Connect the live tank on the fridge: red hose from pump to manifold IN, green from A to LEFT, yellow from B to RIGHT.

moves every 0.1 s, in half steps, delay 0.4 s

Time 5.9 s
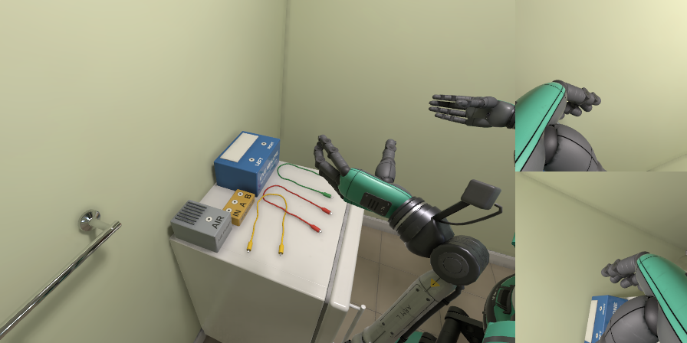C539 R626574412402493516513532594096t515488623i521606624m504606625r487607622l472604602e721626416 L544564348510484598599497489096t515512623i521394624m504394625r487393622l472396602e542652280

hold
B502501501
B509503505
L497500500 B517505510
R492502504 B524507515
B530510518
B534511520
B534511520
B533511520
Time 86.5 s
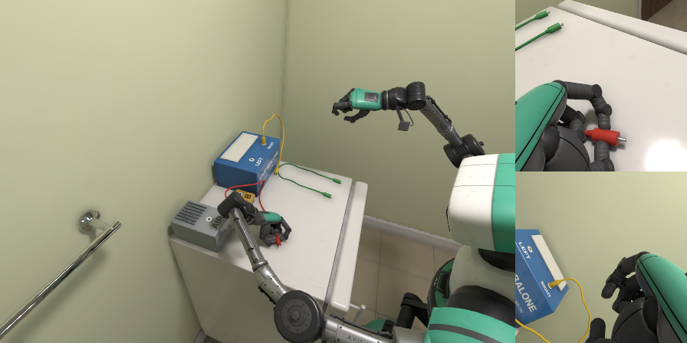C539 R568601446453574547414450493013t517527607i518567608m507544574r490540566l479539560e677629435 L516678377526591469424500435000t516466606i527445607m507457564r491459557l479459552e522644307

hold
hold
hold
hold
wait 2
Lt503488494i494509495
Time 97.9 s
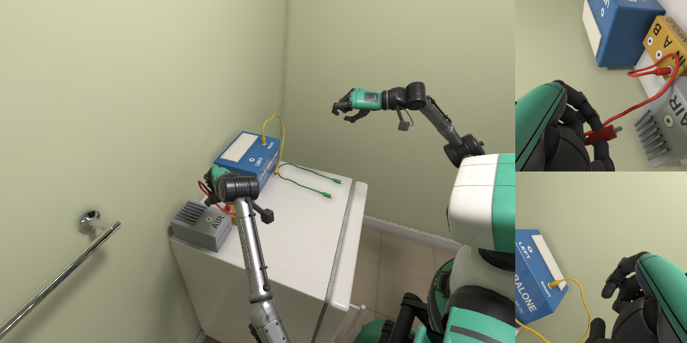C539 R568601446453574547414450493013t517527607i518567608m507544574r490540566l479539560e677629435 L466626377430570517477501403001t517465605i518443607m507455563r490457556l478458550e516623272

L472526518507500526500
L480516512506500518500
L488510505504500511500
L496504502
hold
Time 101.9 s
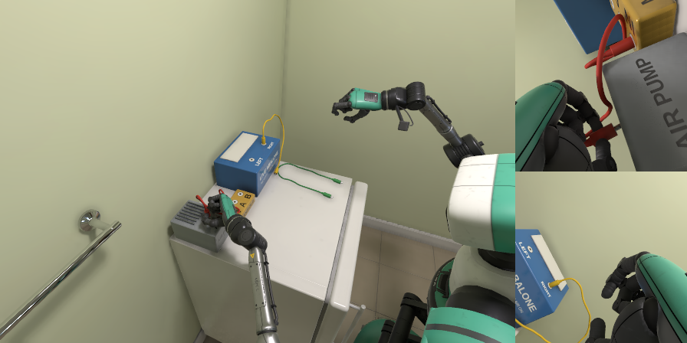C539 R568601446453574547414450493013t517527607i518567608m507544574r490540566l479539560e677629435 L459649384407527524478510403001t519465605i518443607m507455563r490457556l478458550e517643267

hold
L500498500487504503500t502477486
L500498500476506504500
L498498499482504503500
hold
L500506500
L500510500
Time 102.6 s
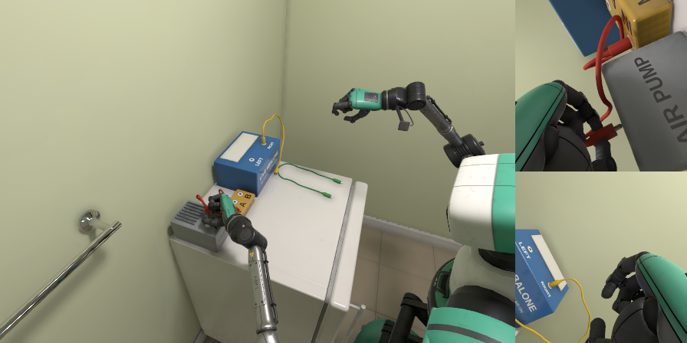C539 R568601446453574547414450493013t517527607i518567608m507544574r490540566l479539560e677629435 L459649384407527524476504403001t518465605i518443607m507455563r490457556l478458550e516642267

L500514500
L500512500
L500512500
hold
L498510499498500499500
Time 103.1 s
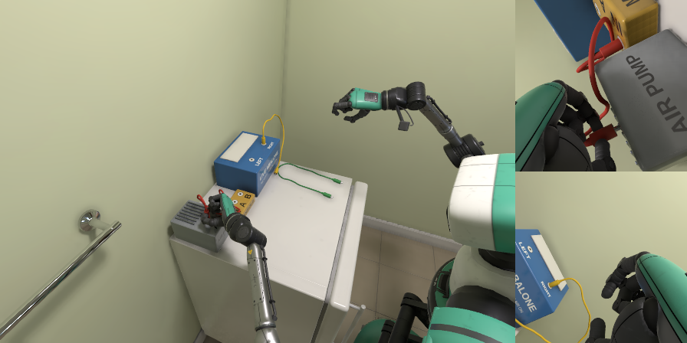C539 R568601446453574547414450493013t517527607i518567608m507544574r490540566l479539560e677629435 L458650384407527524475498403001t518465605i518443607m507455563r490457556l478458550e516639268

hold
L497510497
hold
hold
L495510496
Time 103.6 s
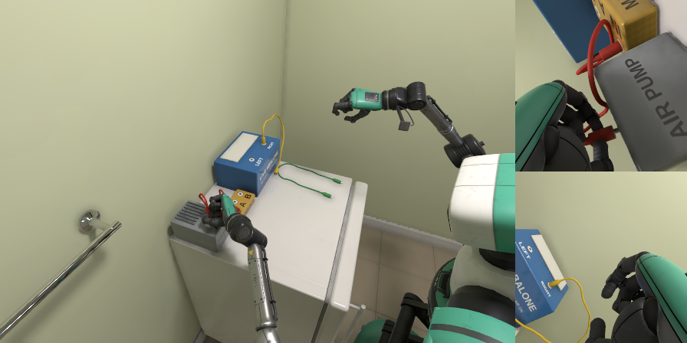C539 R568601446453574547414450493013t517527607i518567608m507544574r490540566l479539560e677629435 L459650384407528524474498403001t516465605i518443607m507455563r490457556l478458550e516640268

L494512495
L494518495
L494524495
L494530495
L494530495t506478487i506524480
L494530495
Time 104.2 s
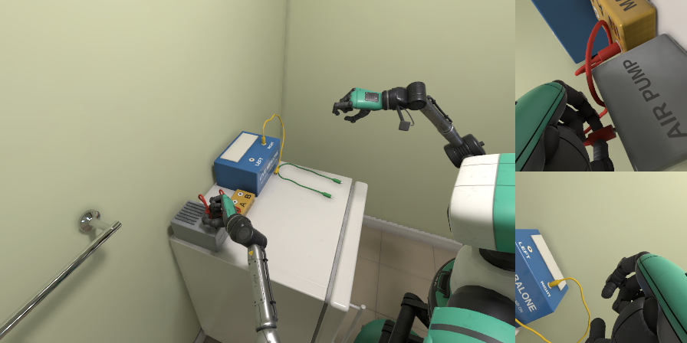C539 R568601446453574547414450493013t517527607i518567608m507544574r490540566l479539560e677629435 L459651384407527524474498403001t516465605i518443607m507455563r490457556l478458550e516640268

Lt506477485i506524483
L491528495
hold
hold
L491530495
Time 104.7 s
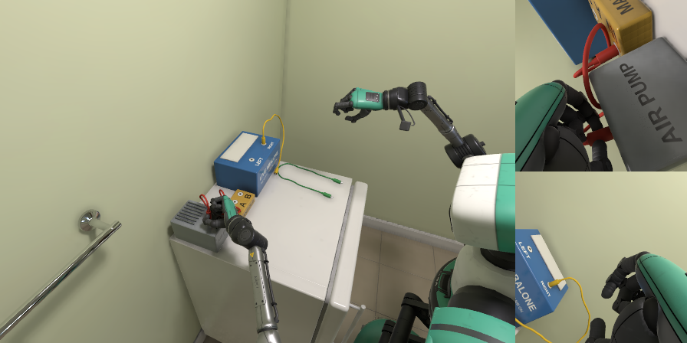C539 R569601446453574547414450493013t517527607i518567608m507544574r490540566l479539560e677629435 L460652384407527525474499403001t515465605i518442607m507455563r490457556l478458550e516641268

L491534495
hold
hold
hold
L490526494503500497500
L490522494508500496500
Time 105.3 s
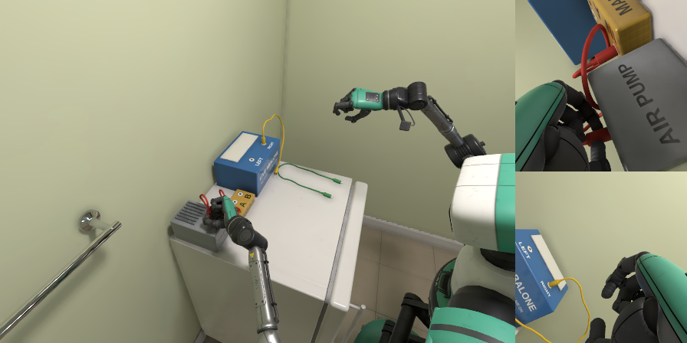C539 R569601446453574547414450493013t517527607i518567608m507544574r490540566l479539560e677629435 L460652384407527525474499403001t513464605i518442608m507455563r490457556l478458550e516642268

L491520492514498496500
L491520492514498496500
L491524492
L491526495
hold
hold
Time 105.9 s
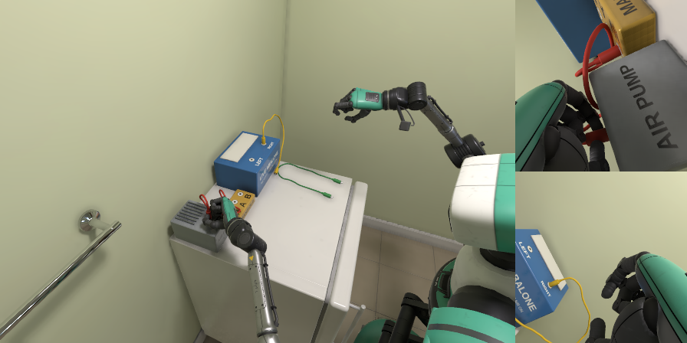C539 R568601446453574547414450493013t517527607i518567608m507544574r490540566l479539560e677629435 L459652384407527527474506404000t512464605i518442608m507455563r490457556l478458550e517644267

L491526495
hold
hold
L490518497
L490514497
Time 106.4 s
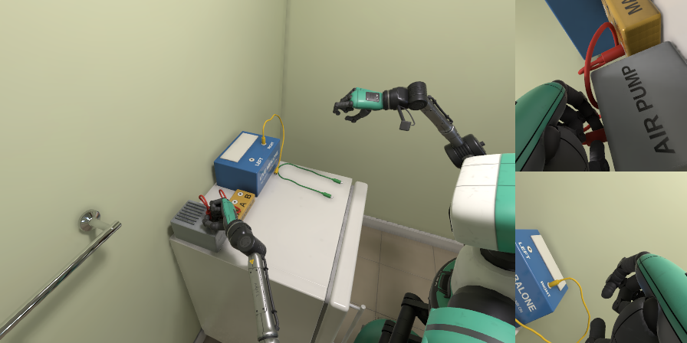C539 R569601446453574547414449493013t517527607i518567608m507544574r490540566l479539560e677629435 L459652384408526528474510404000t512464604i518442608m507455563r490457556l478458550e517645266

L490516497
L488520498
L488524498
L488528498
hold
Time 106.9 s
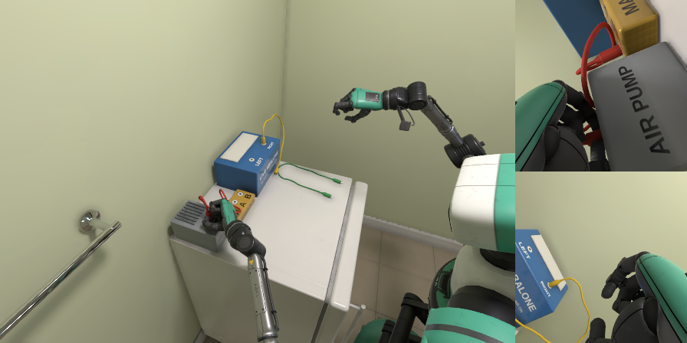C539 R568601446453574547414450493013t517527607i518567608m507544574r490540566l479539560e677629435 L459653384408527528474510404000t513464605i518442608m507455563r490457556l478458550e517645266

hold
L493512499e498492499
L498498499
L498492499
L498492499500500500500
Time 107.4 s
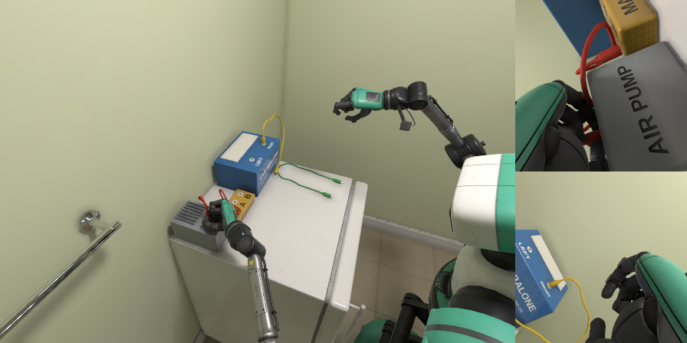C539 R569600446453574547414449493013t517527607i518567608m507544574r490540566l479539560e677629435 L459653384408526528474511404000t513464604i518442608m507455563r490457556l478458550e517646266

L498492499
hold
hold
L501498498500500500500
hold
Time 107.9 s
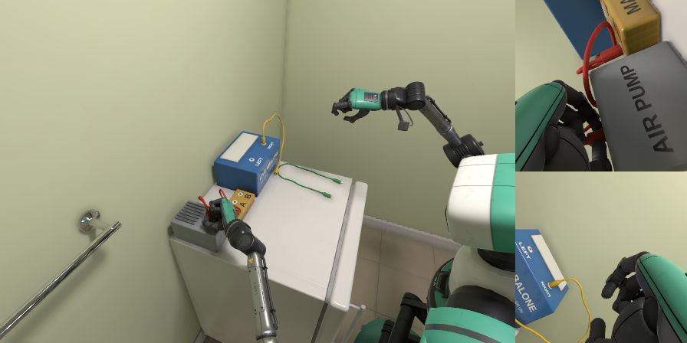C539 R568601446453574547414450493013t517527607i518567608m507544574r490540566l479539560e677629435 L459653384408528527474510404001t515464605i518442608m507455563r490457556l478458550e517644266

hold
hold
hold
hold
hold
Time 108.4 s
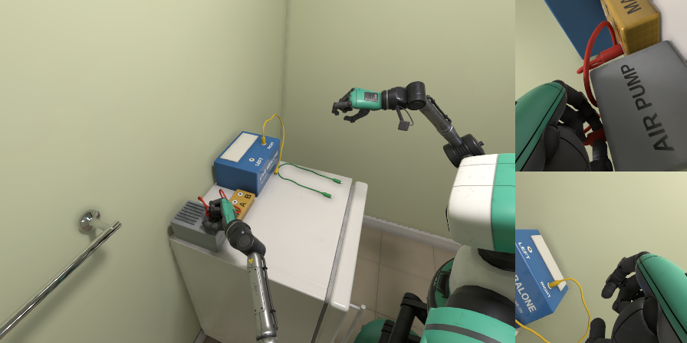C539 R568601446453574547414450493013t517527607i518567608m507544574r490540566l479539560e677629435 L459653384408528527474510404001t515464605i518442608m507455563r490457556l478458550e517644266

hold
Lt505478486i506523483
Lt502489494i503513493
L500496500t500501500i500501500
Li500499500
L499496502t500502499
Lt500502499i500499499
L500500500t500503499i500498499
L501502498500500500500t500508502i499492499m500501505r500501502l500501501
Lt501507501m500502507r500502506l501502505
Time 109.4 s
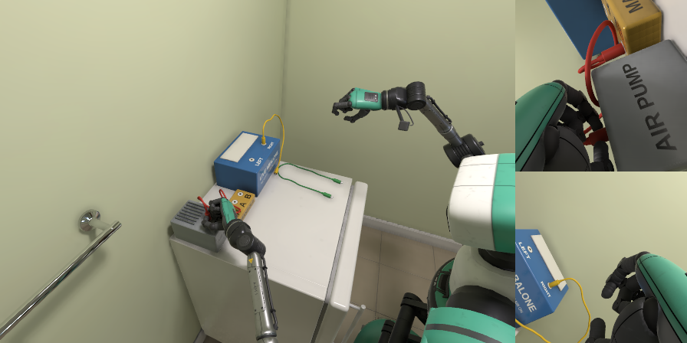C539 R568601446453574547414450493013t517527607i518567608m507544574r490540566l479539560e677629435 L459652384408528527474510404003t516466606i518441609m507455563r490457556l478458550e517644266

Lt501503501i499495500m500502508r500502504l500502504
L500500500t501499500i500499500m500500506r500501507l501501506
Lm500499504r500501505
Ll501500504
L503500500t501500500r500500502
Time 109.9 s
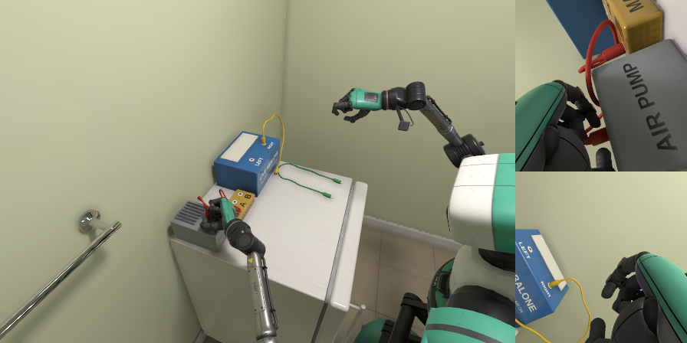C539 R568601446453574547414450493013t517527607i518567608m507544574r490540566l479539560e677629435 L459652384408527527474510404014t516474606i517434608m507456567r490458558l478459552e517644266

L506500499m499500501r500500501
L513500497
L521496494m500500501
L534494494500500497500
L545494499498500493500
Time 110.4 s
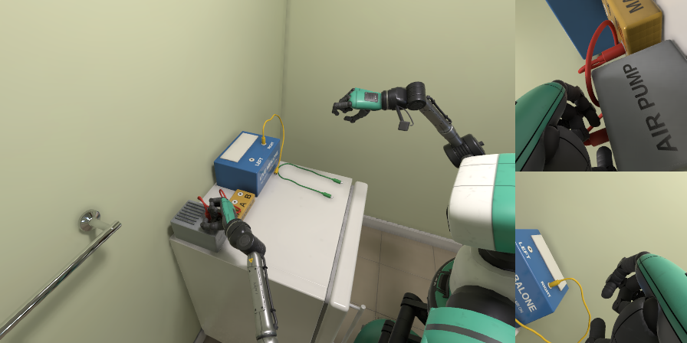C539 R568601446453574547414450493013t517527607i518567608m507544574r490540566l479539560e677629435 L459652384408527527474510404014t517473606i517433608m507456573r490459566l479461559e517644266

L556498511495502488500
L561500520491502480500
L565504531487504471500
L569506536487504466500
L570508541485504464500
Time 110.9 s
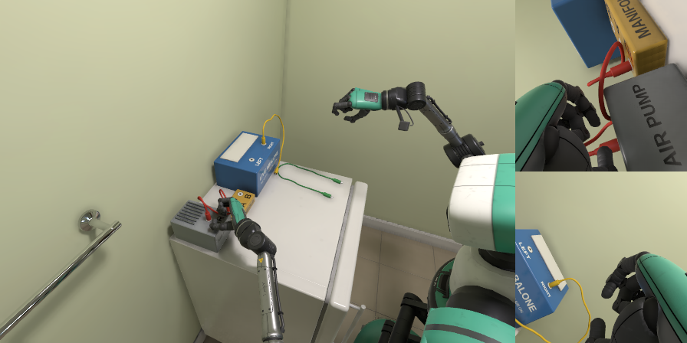C539 R568601446453574547414450493013t517527607i518567608m507544574r490540566l479539560e677629435 L467652383409531527475510404014t517473606i517433608m506456574r490460566l479461559e517644264

L571508543487504463500
L571508543485506462500e497478557
L569508542485506462500
L569508542485504464500
L569510542485504464500
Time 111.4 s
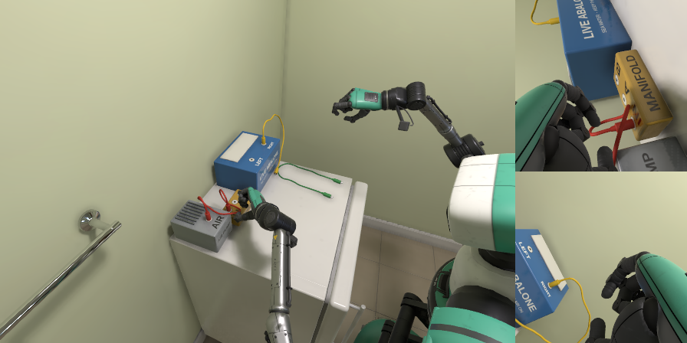C539 R568601446453574547414450493013t517527607i518567608m507544574r490540566l479539560e677629435 L486654392422557525473506404014t517473606i517433608m506456574r490460566l479461559e516640273

L569508542487504463500
L569508542487504463500
L568510544487506463500
L568510544487506463500
L566512542485504464500e523496563
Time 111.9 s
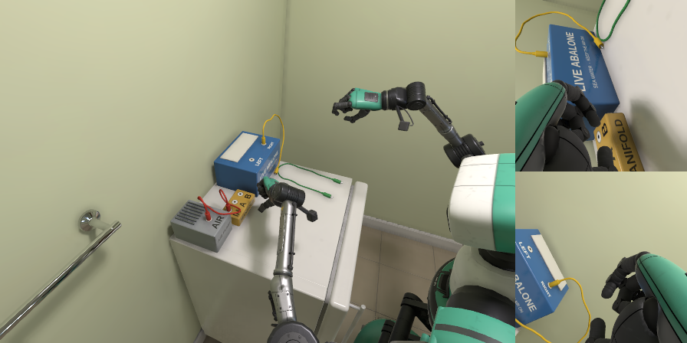C539 R568601446453574547414450493013t517527607i518567608m507544574r490540566l479539560e677629435 L505658403447583518471502404014t517473606i517433608m506456574r490460566l479461559e516636289

L566512542485504464500e527496564
L566512542485504464500e531500565
L569512542487504463500e536506566
L568514544487504463500e540506565
L568514544487506463500
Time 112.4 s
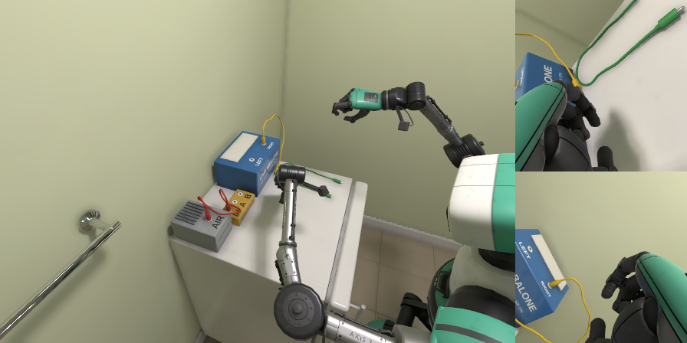C539 R568601446453574547414450493013t517527607i518567608m507544574r490540566l479539560e677629435 L522661413475596509468500405014t517473606i517433608m506456574r490460566l479461559e521636306

L566514542485506464500
L566514542485504464500e560490563
L560514540487502468500e559482557
L550510534491502474500e560482550
L538508524494502479500e552486541
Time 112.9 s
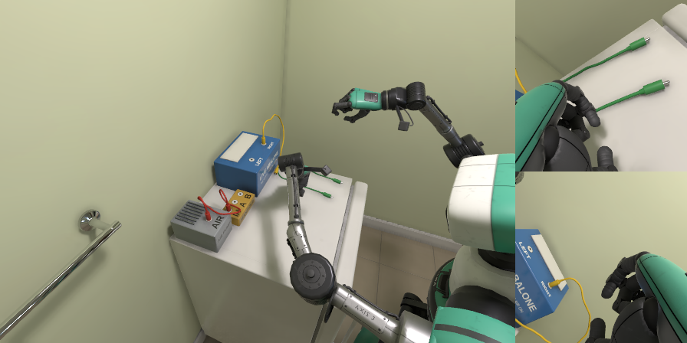C539 R568601446453574547414450493013t517527607i518567608m507544574r490540566l479539560e677629435 L544665425512599494463499407014t517473606i517433608m506456574r490460566l479461559e531636324

L524504515497502487500e539488528
L512502507499500494500e521492515
Le506496505
L500500500500500500500
L498500499
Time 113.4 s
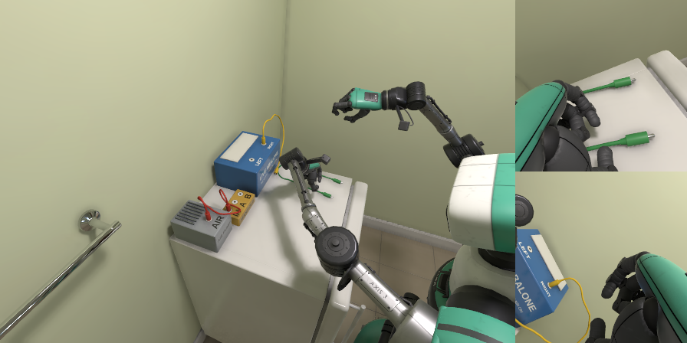C539 R568601446453574547414450493013t517527607i518567608m507544574r490540566l479539560e677629435 L557668433535592485460500408014t517473606i517433608m506456574r490460566l479461559e547633338

hold
hold
hold
L504502498
L508506494500502500500
L515512489500506500500
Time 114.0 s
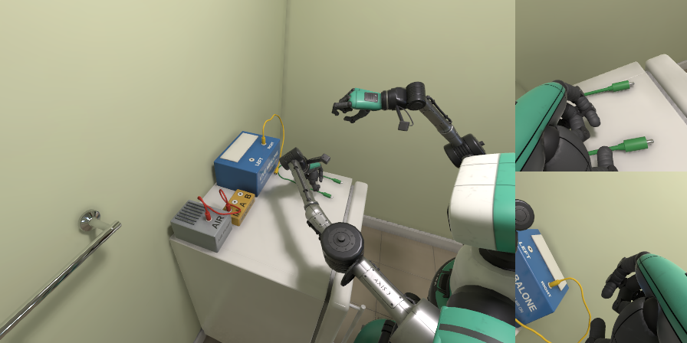C539 R568601446453574547414450493013t517527607i518567608m507544574r490540566l479539560e677628435 L559668434537591484460500408014t517473606i517433608m506456574r490460566l479461559e550632340

L521516484500508500500e474506484
L525522482498508499500e473502483
L523526482498508499500e479504485
L517524488e488506490
L512518492500504500500e492504494
L507512495e497502497
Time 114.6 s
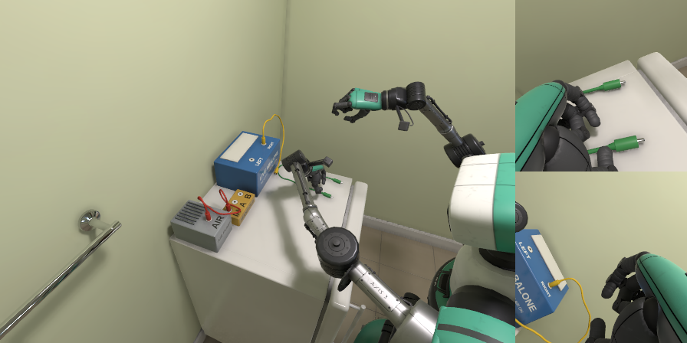C539 R568601446453574547414450493013t517527607i518567608m507544574r490540566l479539560e677629435 L561670433536592483457500410014t517473606i517433608m506456574r490460566l479461559e546634338

L501508498
hold
hold
hold
L500500500
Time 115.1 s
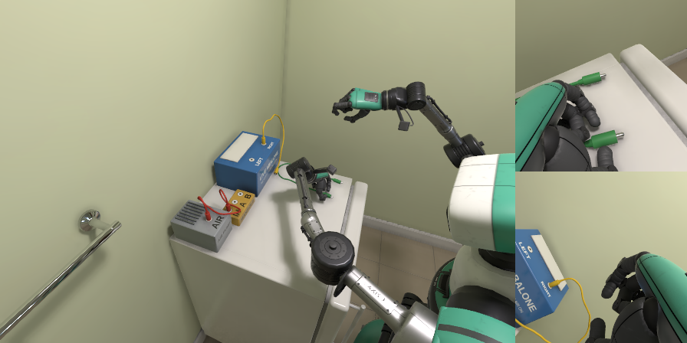C539 R568601446453574547414450493013t517527607i518567608m507544574r490540566l479539560e677629435 L566676429536591480452500412014t517473606i517433608m506456574r490460566l479461559e543635335

L500504500
L501508498
L501508498
L500508500
L500508500
L500500500
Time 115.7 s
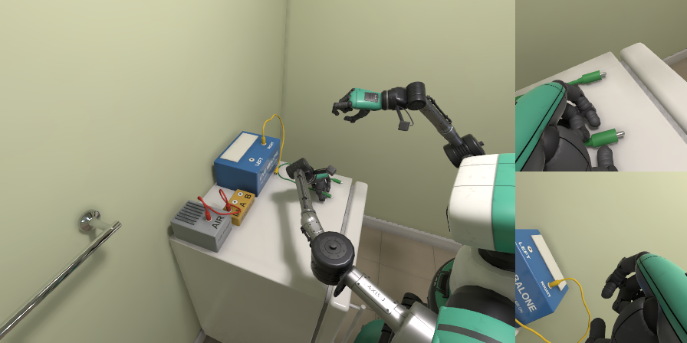C539 R568601446453574547414450493013t517527607i518567608m507544574r490540566l479539560e677629435 L566677429536591480452500412014t517473606i517433608m506456574r490460566l479461559e543635336

hold
hold
hold
hold
hold
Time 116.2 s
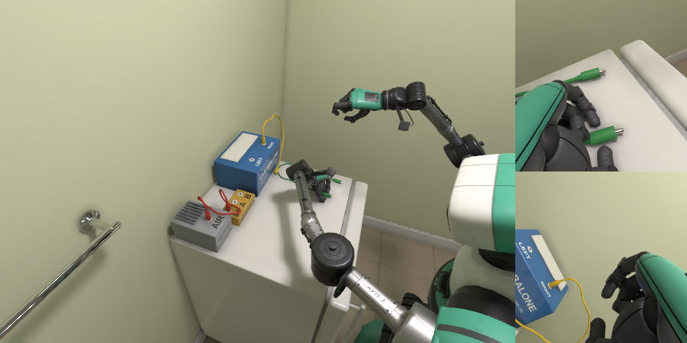C539 R568601446453574547414450493013t517527607i518567608m507544574r490540566l479539560e677629435 L566678429536591480452500412014t518473606i517433607m506456574r490460566l479461559e543636336

hold
L501498498t500495500i500505500
hold
Li501505500
Li501505500
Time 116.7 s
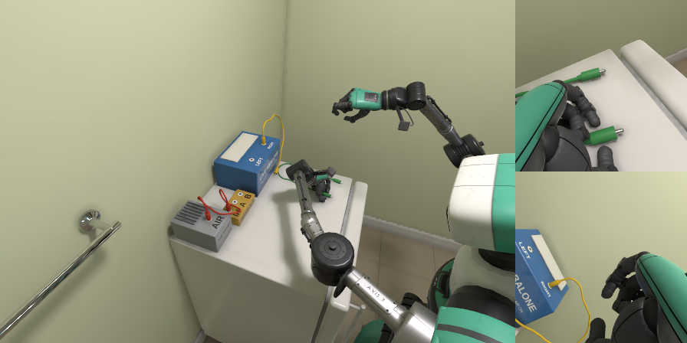C539 R568601446453574547414450493013t517527607i518567608m507544574r490540566l479539560e677629435 L566678429536591480452500412014t518473606i517433607m506456574r490460566l479461559e543636336

Lt500499500i501505500
Lt500498500i500505500
Lt500501500i500501500
Lt501491496i502509495m500500498r500500499l500500499
L500500500t502481489i504517488m500500497r500500497l500500497
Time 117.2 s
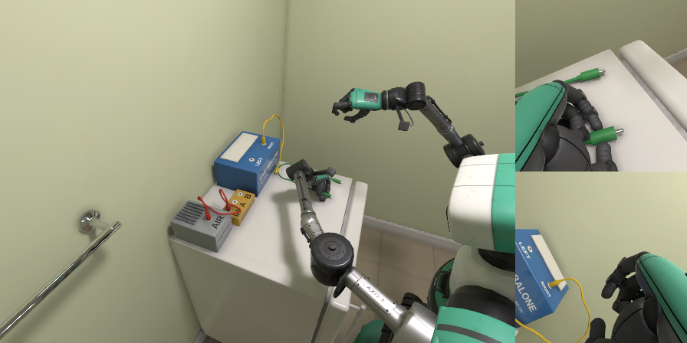C539 R568601446453574547414450493013t517527607i518567608m507544574r490540566l479539560e677629435 L566678429536591480452500412006t518468606i518439608m506456574r490460566l479461559e543636335

Lt504475484i505522483m500500497
Li504521484m500500497r500500497
Lt503475484i505523484m500500497r500500497l501499498
Lm500500497l501499498
Li505524483m500500497r500500497l501499498
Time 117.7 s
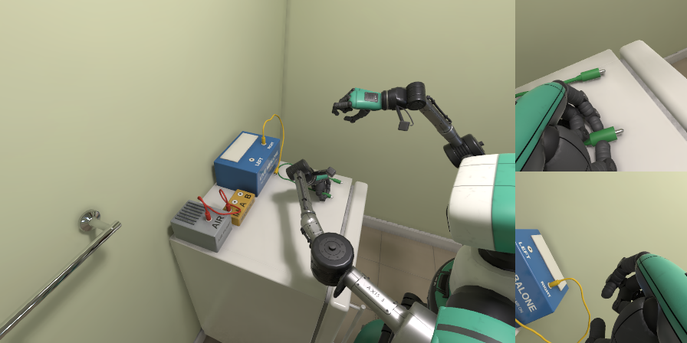C539 R568601446453574547414450493013t517527607i518567608m507544574r490540566l479539560e677629435 L566678429536591480452500412002t518466606i519443607m507456572r490460564l478460557e543636335

hold
L501496498t502476483i505524482m500500497r500499497l500500498
L499490494
L493484481503498503500m500500497r500499498l500500498
L487478466503496505500
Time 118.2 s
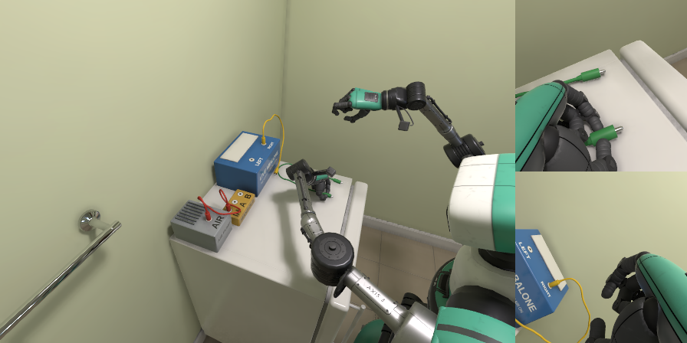C539 R568601446453574547414450493013t517527607i518567608m507544574r490540566l479539560e677629435 L566678429536591480452500412001t519465606i519442608m507456568r490460560l479460554e543636336

L478472442505494509500
L473470423505492512500m500499499r500499499l500499499
L467470415507492516500e430468400
L463468420507490519500e446460405
L460466438508488522500e463458420
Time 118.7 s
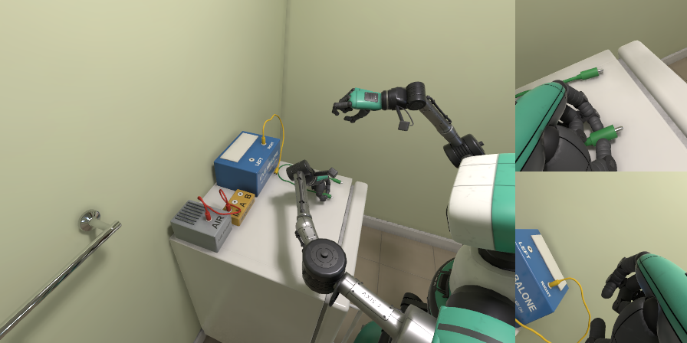C539 R568601446453574547414450493013t517527607i518567608m507544574r490540566l479539560e677629435 L564675424533593483454500411001t519465606i519442608m507456564r490459557l478459552e537634330

L459464455508486528500
L455462473507484532500
L453458484509484533500
L454458490509484533500
L454460493507484535500
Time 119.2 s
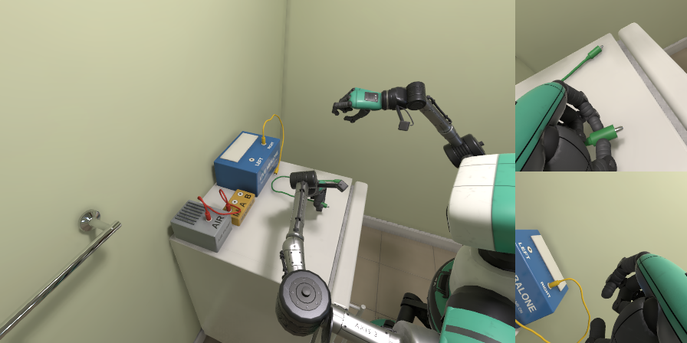C539 R568601446453574547414450493013t517527607i518567608m507544574r490540566l479539560e677629435 L554667406517598493463500407001t519465606i519442608m507455563r490458556l478458551e521626306

L454460493507484535500
L454460493509484536500
L453462494507484535500e510458485
L450466497507484535500
L442470504505488535500
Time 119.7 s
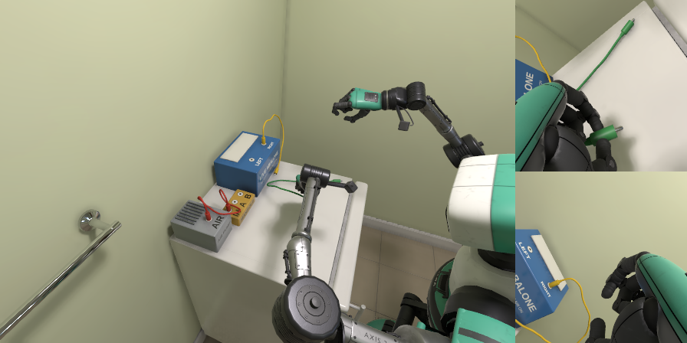C539 R568601446453574547414450493013t517527607i518567608m507544574r490540566l479539560e677629435 L540656402487599501478498402001t519465606i519442608m507455563r490458556l478458551e520614297

L436478511502490535500
L428480518500490537500
L422480521501490540500e515480520
L421480523501490540500
L421480523501490540500
